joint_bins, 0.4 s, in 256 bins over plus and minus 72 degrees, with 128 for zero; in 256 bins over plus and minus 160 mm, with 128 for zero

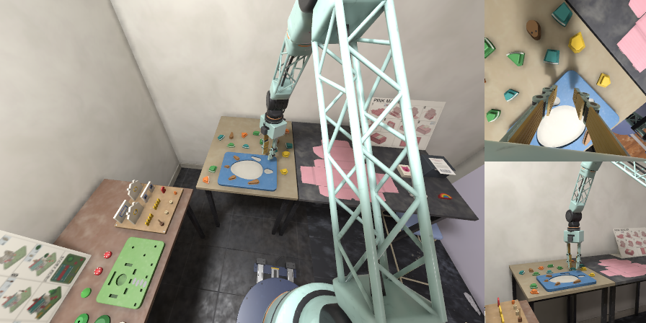R joints -12 50 104 1 28 64, 781 165 834, -2 0 -100, -79 -61 2, 45. Torso joints 156. Base. Camera 57 220 1582, 65 9 -76, 14 -99 0

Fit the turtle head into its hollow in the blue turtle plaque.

134 138 102 128 144 116 65 128 128 128 128
